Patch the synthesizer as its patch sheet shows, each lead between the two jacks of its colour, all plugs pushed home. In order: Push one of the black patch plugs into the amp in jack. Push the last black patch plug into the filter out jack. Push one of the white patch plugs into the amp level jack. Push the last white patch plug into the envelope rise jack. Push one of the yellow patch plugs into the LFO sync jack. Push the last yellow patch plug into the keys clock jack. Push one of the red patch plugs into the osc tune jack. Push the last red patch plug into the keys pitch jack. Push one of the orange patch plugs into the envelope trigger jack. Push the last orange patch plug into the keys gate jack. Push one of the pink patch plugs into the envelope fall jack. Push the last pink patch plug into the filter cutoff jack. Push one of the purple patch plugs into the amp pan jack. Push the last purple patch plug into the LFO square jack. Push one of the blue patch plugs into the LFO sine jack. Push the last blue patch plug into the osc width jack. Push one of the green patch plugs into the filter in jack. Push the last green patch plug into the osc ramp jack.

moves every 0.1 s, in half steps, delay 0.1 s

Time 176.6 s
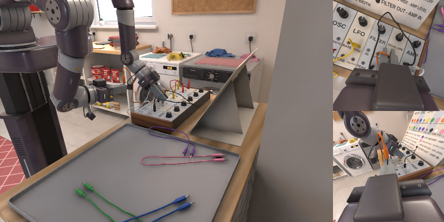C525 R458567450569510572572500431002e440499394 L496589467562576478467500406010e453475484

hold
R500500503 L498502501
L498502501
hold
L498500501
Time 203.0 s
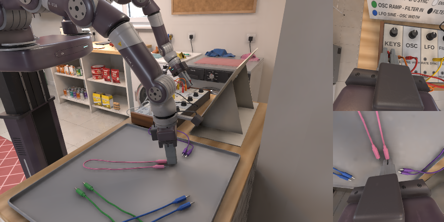C525 R501605384511599500504500600002e451497401 L528591519553575460440500420009e469484538

L499516498
L498508497
L498500497
L498498497
hold
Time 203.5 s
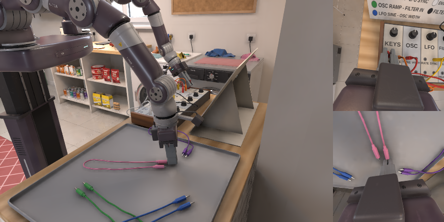C525 R502605384510599499504500600002e451498401 L528591519552576461440500420009e469484537

hold
hold
hold
L499496498
L499494498
hold
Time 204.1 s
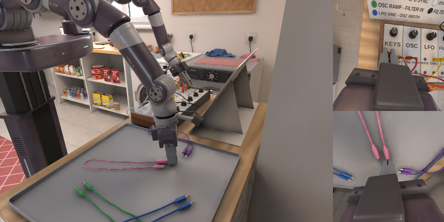C525 R502605384511599499504500600002e451497401 L528591519552576461440500420009e469484537

hold
L499502498
R496492501 L497510500
R491462504
R487432509499496498500
R485422510491478491500 L498506497
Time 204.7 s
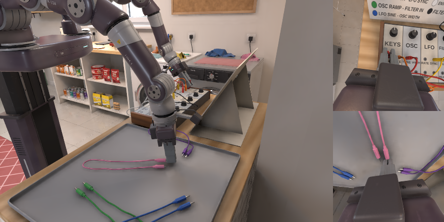C525 R501602384511599499504500600002e450494401 L528591519553575460440500420009e469485538

R484432512482460486500 L498502497501500502510
R484446512476446480500 L498500497501500502509
R483458510473442480500 L499498498
R483468507474450481500
R486476505480460485500
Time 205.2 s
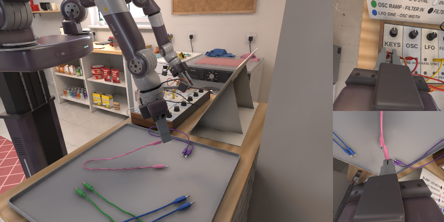C525 R497587387527596490471518594002e445473405 L529592519552576461440500420018e469484537

R489482505481466487500
R490484507481470487500 L495494503
R489486508480470485500 L486482508
R487486507478470486500 L478470514
R486486508478470486500 L474466516
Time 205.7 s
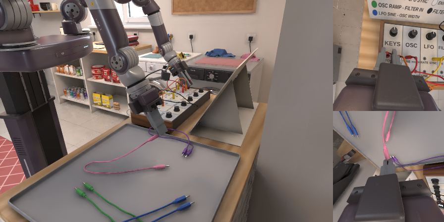C525 R495582388543589484447539575002e440468408 L527590520552576461440500420018e469482538

R487488509481474487500 L474466511
R489490505483480490500 L472468505
R491492501483484493500 L473472500500502500500
R491492501483484493500 L474472499
R491494504484484492500 L473472500500502500500
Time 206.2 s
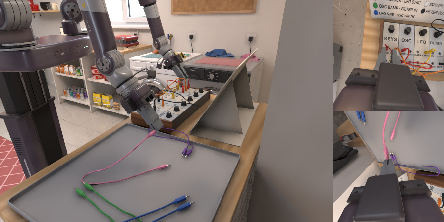C525 R492579390555581480438555556002e438467409 L522582523552576461440500420018e465473540

R492492506484482492500 L472470498500504500500
R487490507473472490500e448522520 L460468475498506501500e495462489
R481486508461460486500 L442466440498506501500e491456467
R475486513453452489500 L431470414500508500500
R473486514454446494500 L433472400500510500500
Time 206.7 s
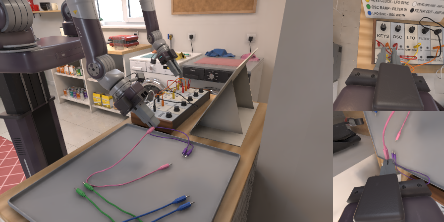C525 R490578391565572477434569530002e430471411 L514575519551576459438500422018e462464537

R476490515453444497500 L437480395498512501500
R474492516453444497500 L440482395498512501500
R473492517455444495500e456514490 L438482397500512500500e492488454
R471490518455444493500e458514483 L438480397500512500500
R470490519454444491500 L435480396500512500500
